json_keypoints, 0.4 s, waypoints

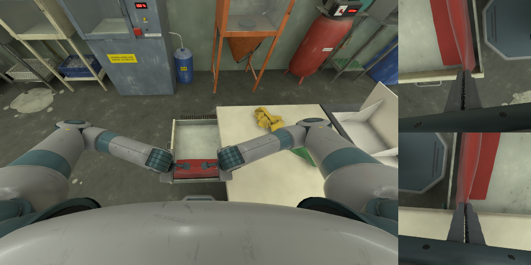R 327 -104 880, 17 0 -99, 99 3 17, 4. L 321 130 880, 17 0 -99, -99 -3 -17, 3. Base. Head 0 58. Camera 124 0 1558, 53 0 -85, 0 -100 0
{"right": {"points": [306.9, -104.3, 998.0, 315.3, -104.5, 877.7, 338.6, -103.9, 881.6]}, "left": {"points": [300.8, 130.0, 998.0, 309.9, 130.0, 877.8, 332.4, 130.6, 881.7]}, "base": [0.0, 0.0, 0.000], "head": [-0.002, 1.011]}

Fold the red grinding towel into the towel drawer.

{"right": {"points": [298.6, -104.8, 973.9, 301.7, -105.0, 853.6, 321.6, -104.5, 855.7]}, "left": {"points": [293.2, 129.4, 973.8, 295.4, 129.7, 853.3, 316.6, 130.3, 855.6]}}
